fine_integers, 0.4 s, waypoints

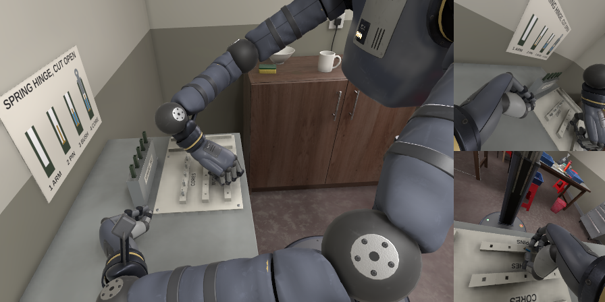R 418 -19 7, -7 -15 -99, -91 42 0, 4, tips 18 33 107, 18 61 107, 6 44 74, -10 40 66, -22 39 60. L 592 139 68, -37 -86 -34, -92 40 0, 0, tips 14 -39 123, 21 -48 125, 4 -49 125, -12 -51 122, -28 -53 110. Base. Camera 436 547 499, -4 -81 -58, -100 7 -3
41836,-1890,714,16174,-25222,1406,426,1780,3293,10656,1805,6080,10743,604,4356,7410,-1018,4005,6609,-2154,3907,5965,59246,13942,6801,10985,-16717,7685,0,1358,-3925,12299,2145,-4809,12486,382,-4905,12455,-1230,-5085,12176,-2763,-5306,10959,0,0,0

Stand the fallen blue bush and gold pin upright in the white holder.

41859,-1929,577,16171,-25222,1414,0,1780,3792,10656,1906,5679,10829,587,4364,7480,-1026,4010,6626,-2116,3937,6008,59232,13942,6810,10986,-16718,7685,0,1432,-4217,12276,2172,-5019,12490,390,-4933,12393,-1229,-5117,12171,-2747,-5354,10959,14,-1,-2
